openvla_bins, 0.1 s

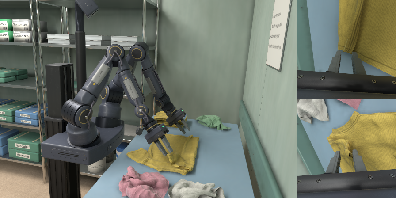R 88 244 1145, 53 83 -17, -62 52 59, 28. L 220 182 1445, 62 78 1, -73 58 35, 24. Base. Camera 1409, 3 -97 -24

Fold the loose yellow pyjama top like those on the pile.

118 122 131 135 129 136 64 119 123 130 131 126 137 57 128 128 128
